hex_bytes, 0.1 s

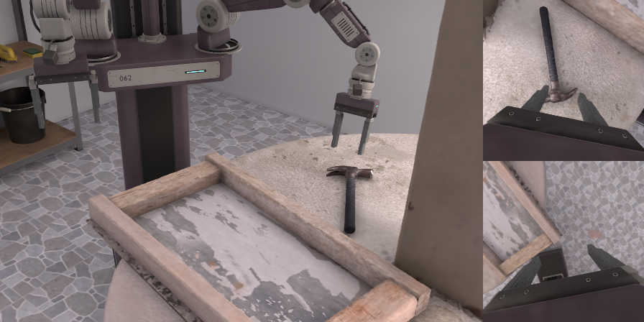R -386 541 1150, 0 100 0, -95 0 -30, 110. L 313 723 1382, -13 97 -22, -85 0 53, 69. Camera 1560, 1 49 87, 100 -2 0

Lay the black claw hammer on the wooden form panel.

8008008008008008000008077D680183A898764604
